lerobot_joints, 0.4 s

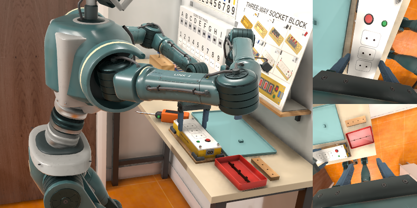R joints 102 53 -89 116 -79 97 -117, 398 -206 241, 1 0 -100, 1 -100 0, 66. L joints 81 28 -98 104 79 -79 -13, 413 69 55, 0 -1 -100, -100 1 0, 83. Torso joints 391. Base. Camera -215 -1203 732, 33 86 -39, 94 -33 6
{"right_j1.pos": 102.4, "right_j2.pos": 53.1, "right_j3.pos": -88.6, "right_j4.pos": 116.0, "right_j5.pos": -78.5, "right_j6.pos": 96.5, "right_j7.pos": -116.6, "right_grip.pos": 60, "left_j1.pos": 81.1, "left_j2.pos": 27.8, "left_j3.pos": -98.2, "left_j4.pos": 103.8, "left_j5.pos": 79.2, "left_j6.pos": -79.1, "left_j7.pos": -12.8, "left_grip.pos": 76, "t1.pos": 391.0, "forward.pos": 0.0, "left.pos": 0.0, "turn_left.pos": 0.0}

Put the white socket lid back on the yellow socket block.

{"right_j1.pos": 102.4, "right_j2.pos": 53.0, "right_j3.pos": -88.6, "right_j4.pos": 115.9, "right_j5.pos": -78.5, "right_j6.pos": 96.5, "right_j7.pos": -116.7, "right_grip.pos": 60, "left_j1.pos": 80.8, "left_j2.pos": 27.6, "left_j3.pos": -98.4, "left_j4.pos": 103.6, "left_j5.pos": 78.7, "left_j6.pos": -79.0, "left_j7.pos": -12.2, "left_grip.pos": 91, "t1.pos": 390.9, "forward.pos": 0.0, "left.pos": 0.1, "turn_left.pos": 0.0}
